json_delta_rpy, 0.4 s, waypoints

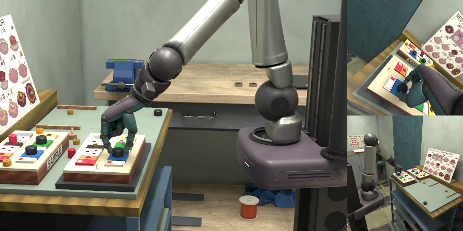R 488 124 84, 0 0 -100, 98 -21 0, 12, tips 15 29 124, 15 66 125, 7 45 63, -10 43 56, -22 41 51. Base. Camera 509 1387 547, -12 -95 -29, -99 12 0

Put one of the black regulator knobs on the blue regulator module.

{"arm": {"position": {"x": 0.4, "y": -0.5, "z": 5.9}, "grip": 0.22, "thumb": {"thumb_x": -0.1, "thumb_y": -7.4, "thumb_z": 0.1}, "index": {"index_x": 0.3, "index_y": 6.9, "index_z": 0.1}, "middle": {"middle_x": 0.0, "middle_y": -1.0, "middle_z": 5.0}, "ring": {"ring_x": 0.0, "ring_y": -2.0, "ring_z": 4.0}, "little": {"little_x": 0.0, "little_y": 0.0, "little_z": 3.0}}, "base": {"forward": -0.1, "left": -0.1, "turn_left": 0.0}}
